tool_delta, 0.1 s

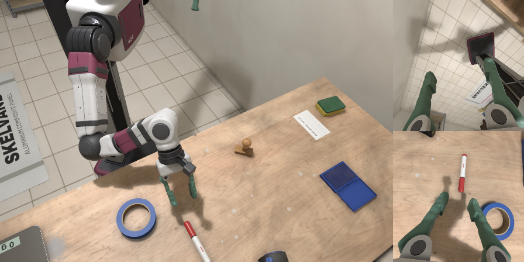R -6 720 299, 26 81 -53, -92 3 -40, 42. L 34 585 1086, 0 100 0, -25 0 -97, 100. Camera 1693, 3 81 59, 100 -4 0

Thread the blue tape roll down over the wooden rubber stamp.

R490548496490495511500 L500500500500500500500
